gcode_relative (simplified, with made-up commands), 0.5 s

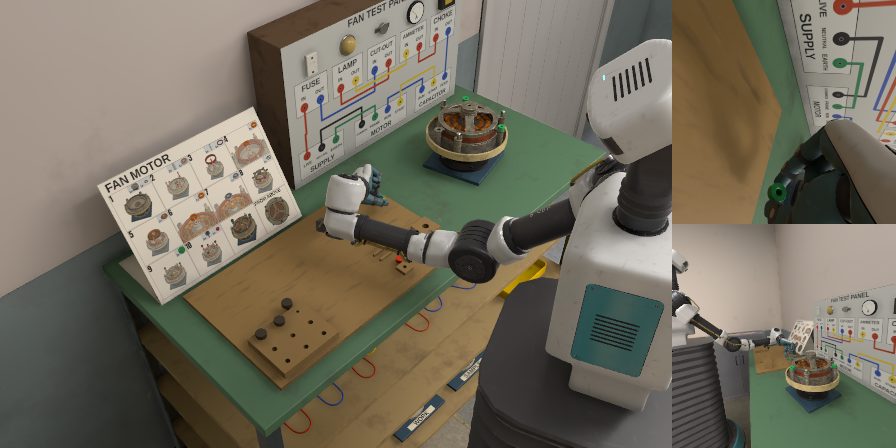R 543 -393 50, -49 -55 -68, 75 -67 0, 4, tips 15 32 124, 16 59 125, 7 44 65, -10 41 59, -21 40 53. Base. Camera 48 756 1098, 35 -65 -67, -90 -44 -4

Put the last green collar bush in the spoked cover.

G91 G1 X-25.0 Y-80.8 Z50.8 A12.9 B-13.9 C-4.1 S0.0
M100 (thumb) 0.2 4.5 -1.3
M100 (index) 1.1 -5.0 -1.5
M100 (middle) 0.1 1.2 -1.8
M100 (ring) -0.1 1.1 -2.1
M100 (little) -0.3 1.0 -0.9
